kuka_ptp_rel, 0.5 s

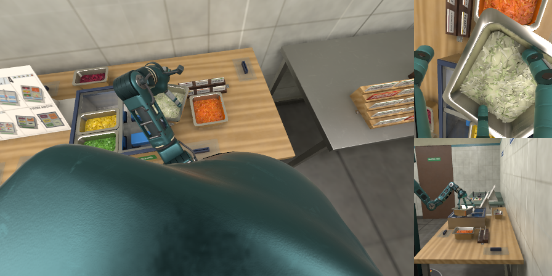R joints -64 26 110 -38 -89 -151, 387 388 223, 30 9 -95, -91 -28 -32, 136, tips 0 -84 153, 62 36 157, -63 36 156. Torso joints 710. Base. Camera 83 30 781, 35 20 -91, 49 -87 0

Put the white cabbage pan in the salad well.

PTP_REL {A1 -11.90, A2 -1.85, A3 4.12, A4 3.05, A5 0.05, A6 -3.62}
GRIP(147.8)
